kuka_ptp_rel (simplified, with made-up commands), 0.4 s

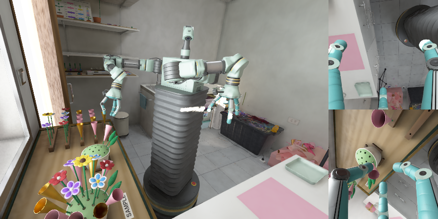R joints 94 47 -104 120 -138 76 81, 522 -176 221, 42 16 -89, -85 40 -33, 45, tips 0 -30 147, 26 15 147, -26 15 147. L joints 94 -11 72 139 30 124 97, 254 401 325, 0 0 -100, 0 -100 0, 142, tips 0 82 147, 71 -41 147, -71 -41 147. Torso joints 450. Base. Camera 1004 574 591, -75 -55 -36, -61 79 8

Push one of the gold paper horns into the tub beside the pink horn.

R: PTP_REL {A1 5.18, A2 7.07, A3 -5.78, A4 -6.51, A5 15.01, A6 6.39, A7 -21.68}
R: GRIP(46.3)
L: PTP_REL {A1 -0.21, A2 0.00, A3 0.13, A4 -0.01, A5 0.20, A6 0.08, A7 0.01}
SET_torso({t1 1.1})
